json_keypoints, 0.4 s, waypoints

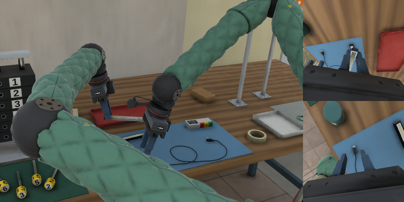R 614 -128 63, 19 18 -97, 67 -74 0, 38. L 797 -183 102, -22 -13 -97, 50 -86 0, 17. Camera 131 731 693, 43 -79 -43, -86 -50 6
{"right": {"points": [590.6, -149.0, 178.7, 594.3, -106.2, 63.0, 633.2, -149.3, 62.8]}, "left": {"points": [823.2, -167.0, 218.1, 805.8, -198.5, 102.2, 787.4, -166.7, 102.1]}}

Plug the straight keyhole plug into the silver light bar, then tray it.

{"right": {"points": [592.1, -150.0, 131.8, 596.3, -108.0, 15.8, 634.2, -152.0, 15.7]}, "left": {"points": [823.5, -168.1, 217.9, 801.8, -192.3, 101.9, 791.7, -175.0, 101.9]}}
